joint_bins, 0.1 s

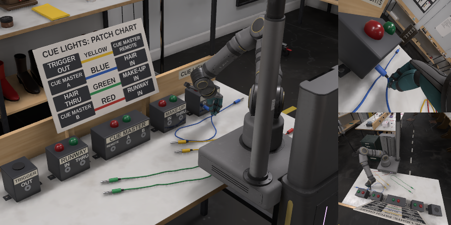R joints 53 50 51 120 89 -68 -33, 418 -135 42, 3 4 -100, 0 -100 -4, 0, tips 13 34 105, 18 46 107, 3 40 106. Torso joints 577. Base. Camera -844 1182 1120, 65 -56 -51, -65 -76 0

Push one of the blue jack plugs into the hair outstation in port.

126 130 127 124 128 128 126 0 128 130 127 128 128 128 128 128 128 128 128 128 128
